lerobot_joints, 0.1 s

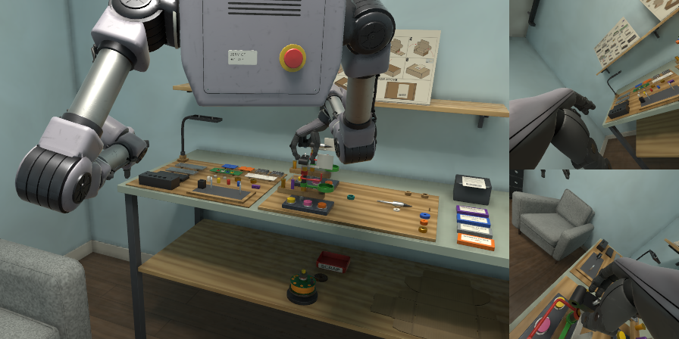R joints 24 11 89 45 -95 -55, 546 -241 969, -1 2 -100, 43 90 2, 34, tips 15 22 124, 23 72 125, 5 71 125, -11 40 66, -27 37 59. L joints -44 21 136 -17 -27 34, 339 310 1030, 50 0 -86, -86 0 -50, 96, tips 15 12 123, 26 -105 124, 5 -106 125, -16 -106 122, -40 -102 103. Torso joints 651. Base. Camera -864 108 1377, 95 -12 -30, -12 -99 2
{"right_j1.pos": 24.5, "right_j2.pos": 10.8, "right_j3.pos": 89.1, "right_j4.pos": 45.2, "right_j5.pos": -94.9, "right_j6.pos": -55.3, "right_grip.pos": 36, "right_thumb_x.pos": 14.8, "right_thumb_y.pos": 22.3, "right_thumb_z.pos": 124.3, "right_index_x.pos": 22.7, "right_index_y.pos": 71.5, "right_index_z.pos": 125.3, "right_middle_x.pos": 5.0, "right_middle_y.pos": 71.4, "right_middle_z.pos": 125.5, "right_ring_x.pos": -11.3, "right_ring_y.pos": 39.9, "right_ring_z.pos": 65.7, "right_little_x.pos": -27.0, "right_little_y.pos": 37.5, "right_little_z.pos": 58.8, "left_j1.pos": -44.3, "left_j2.pos": 20.6, "left_j3.pos": 136.5, "left_j4.pos": -16.6, "left_j5.pos": -27.2, "left_j6.pos": 33.9, "left_grip.pos": 100, "left_thumb_x.pos": 15.1, "left_thumb_y.pos": 12.0, "left_thumb_z.pos": 123.1, "left_index_x.pos": 25.9, "left_index_y.pos": -105.5, "left_index_z.pos": 124.4, "left_middle_x.pos": 5.0, "left_middle_y.pos": -106.2, "left_middle_z.pos": 125.3, "left_ring_x.pos": -16.1, "left_ring_y.pos": -106.3, "left_ring_z.pos": 121.7, "left_little_x.pos": -39.7, "left_little_y.pos": -102.1, "left_little_z.pos": 103.2, "t1.pos": 651.1, "forward.pos": 0.0, "left.pos": 0.0, "turn_left.pos": 0.0}

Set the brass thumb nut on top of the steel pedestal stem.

{"right_j1.pos": 24.6, "right_j2.pos": 11.4, "right_j3.pos": 92.9, "right_j4.pos": 45.3, "right_j5.pos": -96.7, "right_j6.pos": -51.0, "right_grip.pos": 39, "right_thumb_x.pos": 14.8, "right_thumb_y.pos": 21.1, "right_thumb_z.pos": 124.3, "right_index_x.pos": 22.6, "right_index_y.pos": 72.5, "right_index_z.pos": 125.3, "right_middle_x.pos": 5.0, "right_middle_y.pos": 72.4, "right_middle_z.pos": 125.5, "right_ring_x.pos": -11.5, "right_ring_y.pos": 40.0, "right_ring_z.pos": 65.4, "right_little_x.pos": -27.0, "right_little_y.pos": 37.4, "right_little_z.pos": 59.7, "left_j1.pos": -44.3, "left_j2.pos": 20.6, "left_j3.pos": 136.5, "left_j4.pos": -16.6, "left_j5.pos": -27.2, "left_j6.pos": 33.9, "left_grip.pos": 100, "left_thumb_x.pos": 15.0, "left_thumb_y.pos": 12.0, "left_thumb_z.pos": 123.1, "left_index_x.pos": 25.9, "left_index_y.pos": -105.4, "left_index_z.pos": 124.4, "left_middle_x.pos": 5.0, "left_middle_y.pos": -106.2, "left_middle_z.pos": 125.3, "left_ring_x.pos": -16.1, "left_ring_y.pos": -106.3, "left_ring_z.pos": 121.7, "left_little_x.pos": -39.7, "left_little_y.pos": -102.0, "left_little_z.pos": 103.2, "t1.pos": 651.1, "forward.pos": 0.1, "left.pos": 0.0, "turn_left.pos": 0.0}
